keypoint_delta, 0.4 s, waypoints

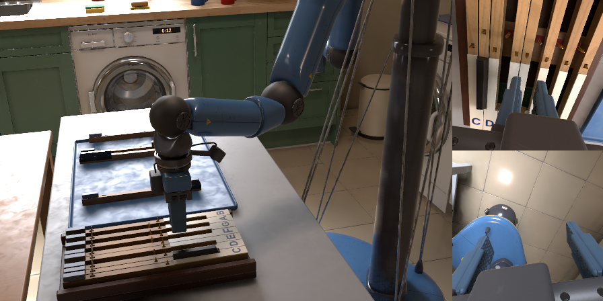R 319 602 1985, 0 100 0, 71 0 70, 94. L -107 570 892, 0 100 -1, -23 1 97, 18. Base. Camera 658, -1 42 91, 100 2 0

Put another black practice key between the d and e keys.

R500500500 L477500644501501500501501500
